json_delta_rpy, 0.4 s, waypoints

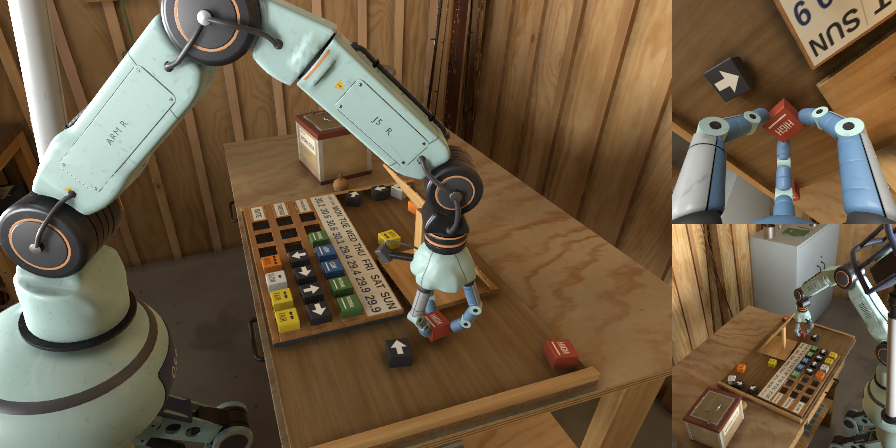R 485 -159 55, 1 0 -100, 91 42 0, 40, tips 0 -28 146, 24 14 147, -24 14 146. Base. Camera 200 -645 586, 21 82 -53, 96 -27 -4

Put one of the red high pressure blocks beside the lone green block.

{"arm": {"position": {"x": -54.2, "y": -25.6, "z": 46.6}, "rotation": {"roll": 0.2, "pitch": 0.2, "yaw": -0.5}, "grip": 0.17, "thumb": {"thumb_x": 0.0, "thumb_y": 3.8, "thumb_z": -1.3}, "index": {"index_x": -5.3, "index_y": -2.8, "index_z": -2.0}, "middle": {"middle_x": 5.0, "middle_y": -2.8, "middle_z": -1.9}}, "base": {"forward": -0.2, "left": 0.0, "turn_left": 0.0}}
